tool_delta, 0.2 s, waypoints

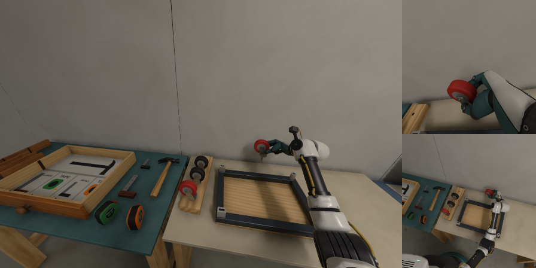R 334 406 592, -71 62 32, 42 1 91, 30, tips 14 26 124, 23 71 125, 6 71 125, -10 42 56, -22 41 51. Base. Camera 572, 1 47 88, 100 -1 0

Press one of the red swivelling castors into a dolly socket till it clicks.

R465512450496500503486t503524493i499489497m500487496r500499501l500500500 B500500500
